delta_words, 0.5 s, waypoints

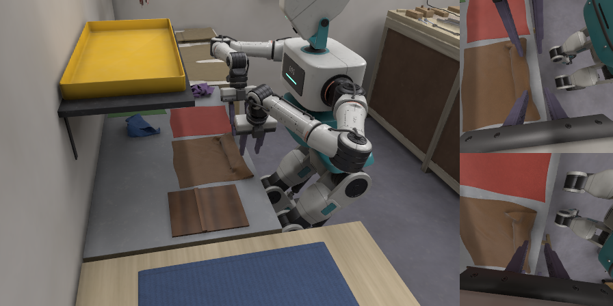R 50 692 1160, 7 94 -34, 98 0 21, 42. L 77 692 1038, -7 94 33, 98 0 20, 42. Base. Camera 756, 1 56 83, 100 -1 0

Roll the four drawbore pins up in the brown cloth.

R left 4 down 19 near 5 tipaway 0 L left 3 down 19 away 4 ccw 1 B500500500
